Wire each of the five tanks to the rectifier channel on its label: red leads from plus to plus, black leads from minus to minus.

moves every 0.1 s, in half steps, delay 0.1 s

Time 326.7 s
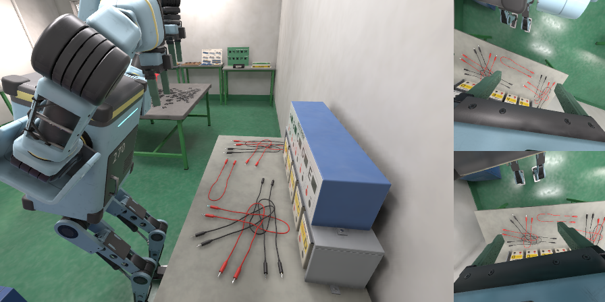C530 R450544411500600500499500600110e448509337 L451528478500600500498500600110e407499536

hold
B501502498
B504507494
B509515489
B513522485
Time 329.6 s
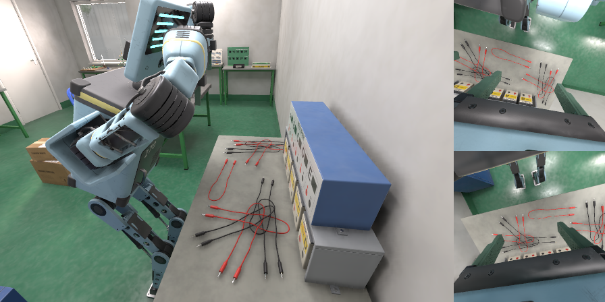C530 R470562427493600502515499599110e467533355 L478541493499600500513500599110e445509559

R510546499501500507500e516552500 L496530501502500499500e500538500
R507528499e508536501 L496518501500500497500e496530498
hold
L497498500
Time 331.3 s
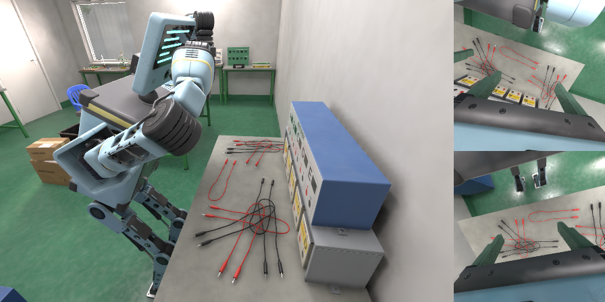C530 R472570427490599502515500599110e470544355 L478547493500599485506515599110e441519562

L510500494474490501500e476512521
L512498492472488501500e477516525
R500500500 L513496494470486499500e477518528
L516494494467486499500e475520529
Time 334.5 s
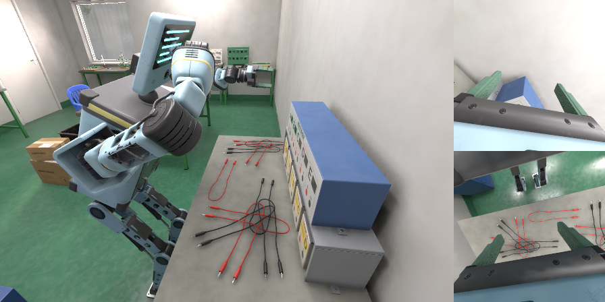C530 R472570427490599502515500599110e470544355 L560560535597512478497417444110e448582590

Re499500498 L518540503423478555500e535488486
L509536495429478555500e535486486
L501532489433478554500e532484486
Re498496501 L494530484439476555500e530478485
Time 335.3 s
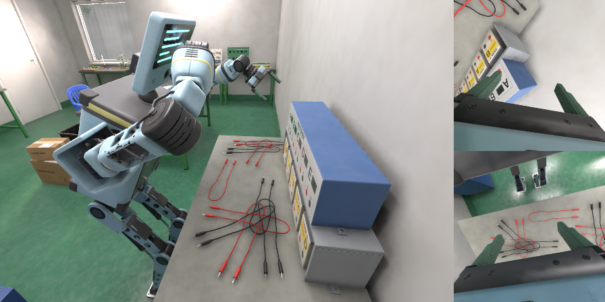C530 R472570427489599502515500599110e470543355 L559575531572565474568442544110e462575584

L457530490467472557500e509470489
L450534500474474556500e506474492
L448534507482476552500e502482496
L451536513488480547500e499488498
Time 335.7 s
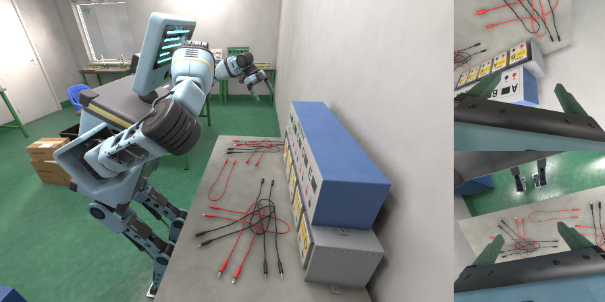C530 R472570427490599502515500599110e470544355 L549581530546584470571486569110e464569582

L455534515493484541500e491488502
L457532518494488536500e490490503
L462528520496490532500e493496504
L464526520498490528500e491498505
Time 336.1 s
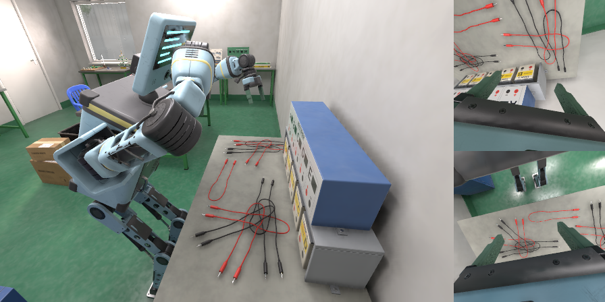C530 R472570427490599502515500599110e470544355 L539589534523592469563511577110e462567582

L466526516498492525500e491500505
L470522515497494521500e491500505
L475516514497494518500e493498504
L478514511499496514500e493498504
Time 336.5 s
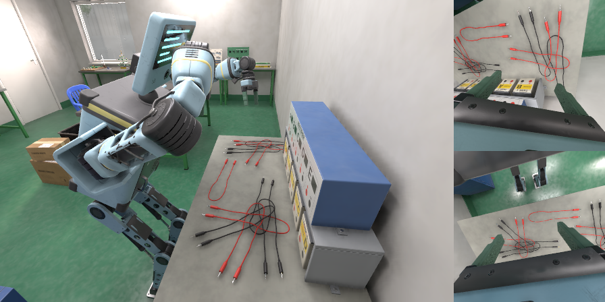C530 R472570427489599502515500599110e470544355 L532594537508594468555523581110e460566583

L481512508500496513500
L485508507499496511500
L490506503499498508500
L494504502
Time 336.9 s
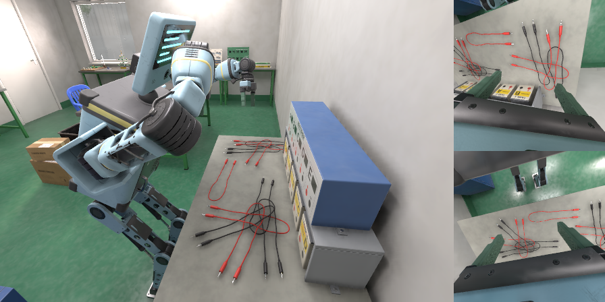C530 R472570427490599502515500599110e470544355 L528596539501594467550528582110e459567584

L497502503500500503500
L498502501
hold
hold
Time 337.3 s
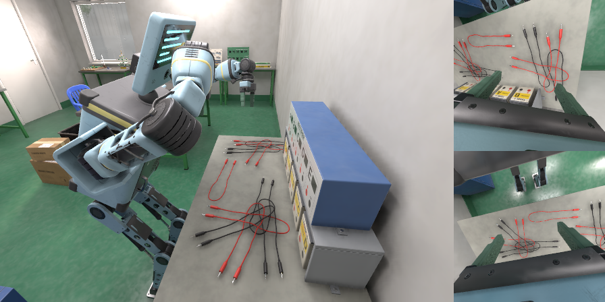C530 R472570427490599502515500599110e470544355 L527596539498594467549530582110e459567584

hold
R495506510506512508460
R490510522514526517460
R486510533519538526460
R481506542523550533460
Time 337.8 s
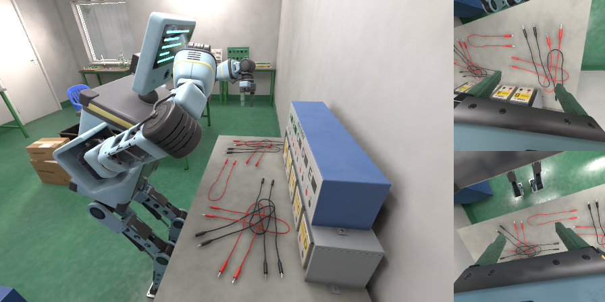C530 R471571430484598508524496597095e471545354 L527596539498594467549530582110e459567584

R482498547525556539460
R486492549526558543466
R493486548522558547500e498524476
R499480545519558550500e495520475
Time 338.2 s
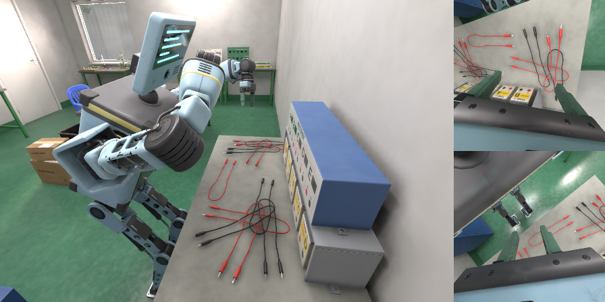C530 R467571440466587536563492577037e472552350 L527596539498594467549530582110e459567584

R506472544519556550500e494520474
R512470542519554553500e495520478
R521468537516554555500
R527466532514552556500
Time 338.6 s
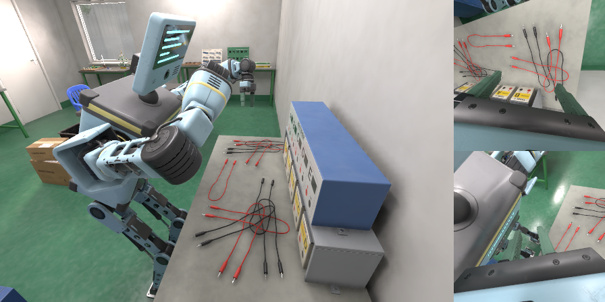C530 R468565450458564564589514544032e470556345 L527596539498594467549530582110e459567584

R535466528514550556500
R541466523514548559500
R548466517514548559500
R556468513515546561500
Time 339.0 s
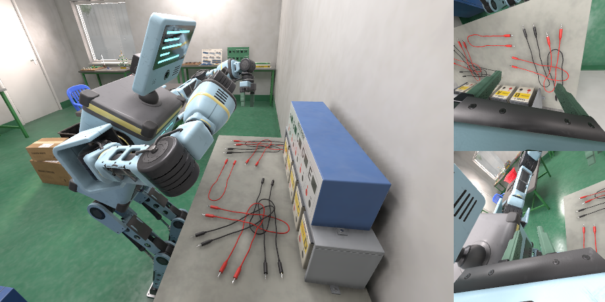C530 R476558456464539585585551512032e469560341 L527596539498594467549530582110e459567584

R562470508515544561500e487502482
R567474501515544564500
R570478496515542564500 L500500500
R573484490518542564500
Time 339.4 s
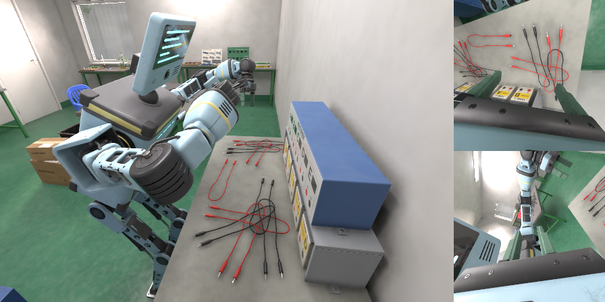C530 R490551458484516597553585495032e466561337 L527596539498594467549530582110e459567584

R578488483519540563500
R580494476519540563500
R582500472521540564500
R581504465523538564500
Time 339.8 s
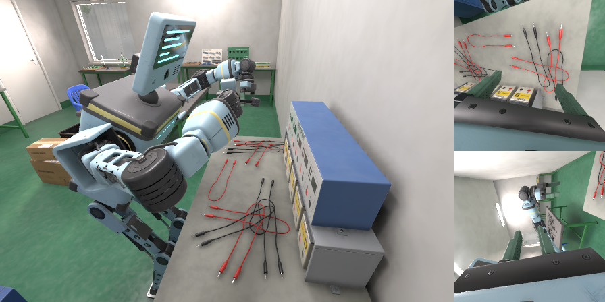C530 R507549454511500599505600499032e464561333 L527596539498594467549530582110e459567584

R581512460525538563500
R579520454526538562500
R576528448526538562500
R573534443528540560500
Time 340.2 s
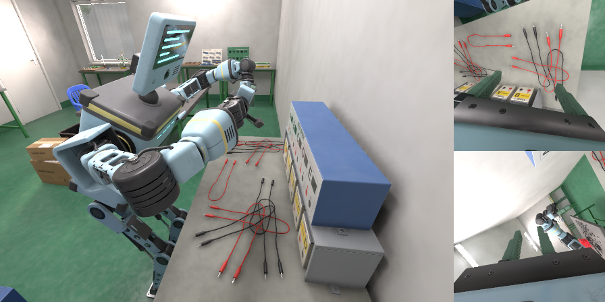C530 R525551445541494591460589524032e461561330 L527596539498594467549530582110e459567584

R569538439529540559500
R563548435531540558500
R558554429531542555500
R551558425531544555500
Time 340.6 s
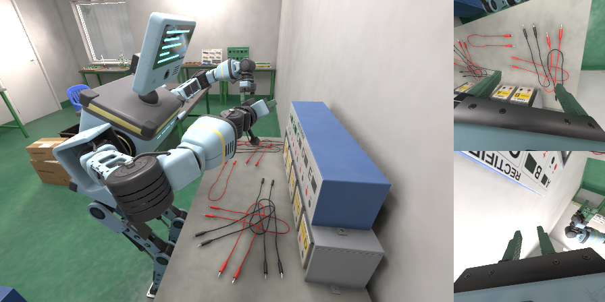C530 R540560431568501573439555557032e459563328 L527596539498594467549530582110e459567584

R543562424533546554500
R536568422534546552500
R526572417533548551500e492518488
R517576415532550549500e492512491 Le497494500
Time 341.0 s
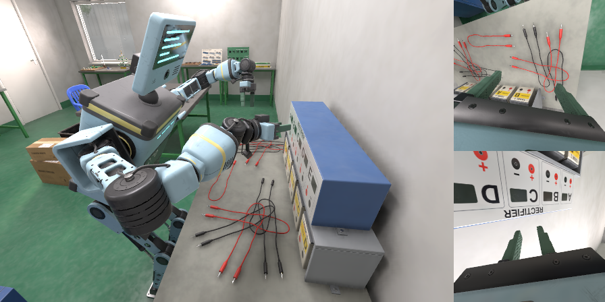C530 R550574414586517548449512585032e458568325 L527596539498594467549530582110e459567584

R505578417532554546500e495516491
R495582415531556545500e495518491
R485574415529558541500e492510491
R474582414528560542500e494512492
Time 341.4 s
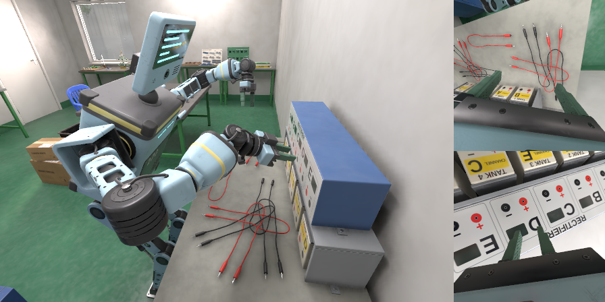C530 R551591395589541519490477597032e456571323 L527596539498594467549530582110e459566584

R463576416525562539500e494514492
R451574418524564537500e494514492
R441570422520566536500e492508494
R429564424516568534500e493506495 Le498498501
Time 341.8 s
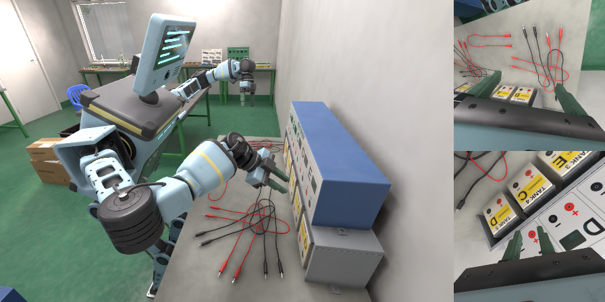C530 R543609377575565491543462582032e454575321 L527596539498594467549530582110e459567584

R419556427510570531500e493504495
R411556429506572532500e496510495
R409534436502570527500e495500497
R414532442497566524500
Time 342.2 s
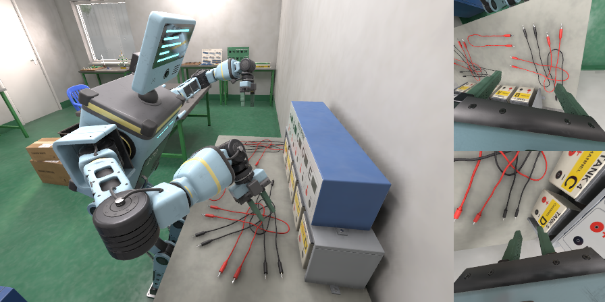C530 R525622360545582465586472543032e452576320 L527596539498594467549530582110e459566584

R460532453494554518500
R514546461495542515500 L500504500500500500500
R569548473497526508500
R601554482497512503500e561522553 L501500502
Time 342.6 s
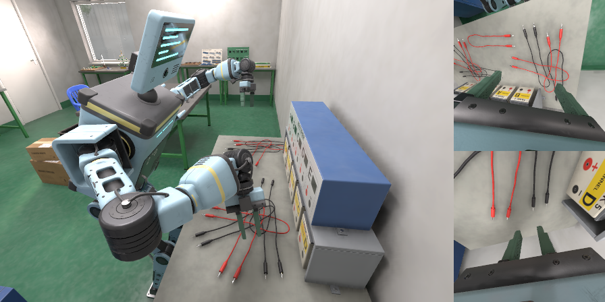C530 R516630349514585450599486504032e455579322 L527596539499594467549530582110e459566584

R597562488500506500500e557524554
R579562491e542530546
R550548494500500497500e527524532
R521538497e513516515
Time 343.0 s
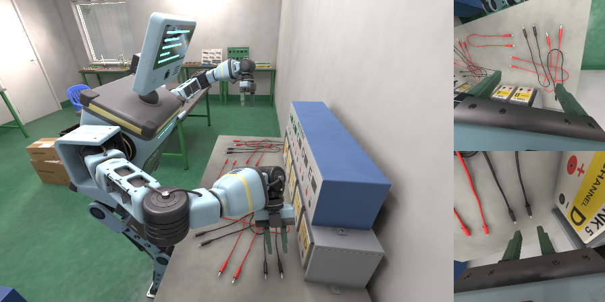C530 R535643346508585448599488496032e467585333 L527596540499594467549530582110e459566584

R506522500499498498500
R501508502
R501502502
hold
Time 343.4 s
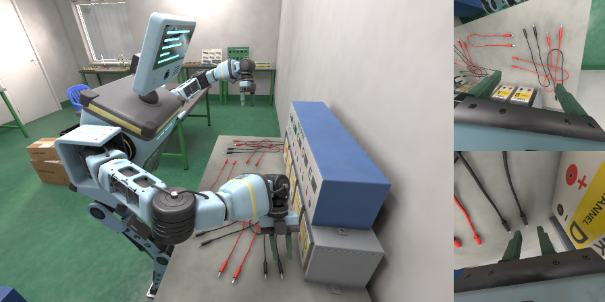C530 R538648345509585448599488496032e469587335 L527596539499594467549530582110e459567584

hold
R496520493501500504496
R492538488502498509500
R494544490501498507500
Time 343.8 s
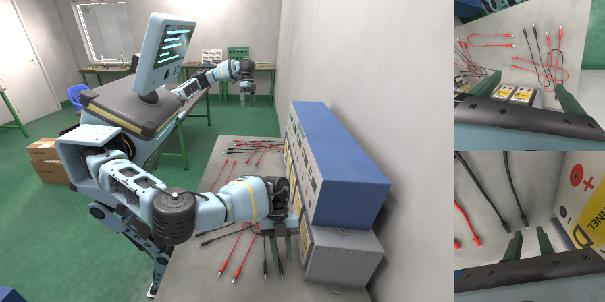C530 R537651344507585448599490496028e469588335 L527596539499594467549530582110e459567584

R496540493500500506500
R497532497
R500524500500500500500
R501518502502500499472
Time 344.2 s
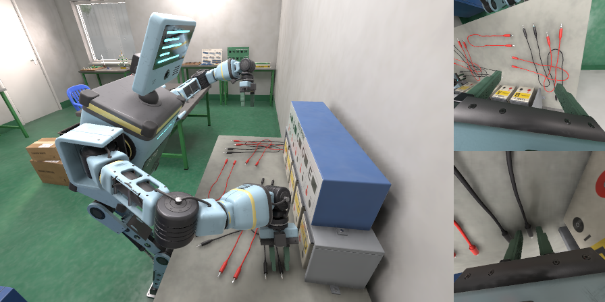C530 R537658343504585448600493497028e469592336 L527596540499594467549530582110e459567584

hold
hold
hold
hold
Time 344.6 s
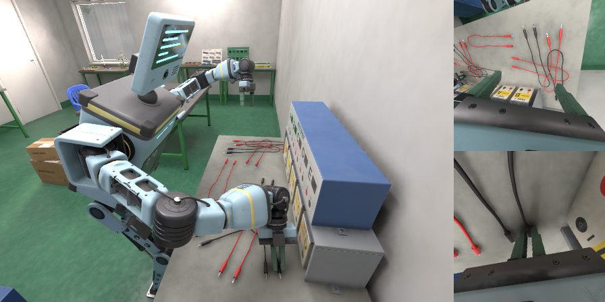C530 R536658343504585448600494497010e469592336 L527596540499594467549529582110e459567584

hold
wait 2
R505488503502492499500
R506458513502482499500e494470487
R505426540500468500500
